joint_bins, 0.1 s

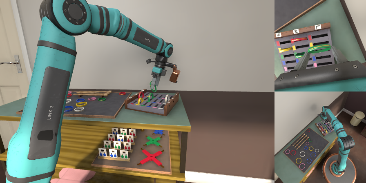R joints 51 15 92 14 79 69, 554 -525 95, 13 21 -97, 84 -54 0, 73. Camera -341 -292 314, 95 -13 -27, -14 -99 -3

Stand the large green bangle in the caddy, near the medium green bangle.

129 129 129 132 127 128 164
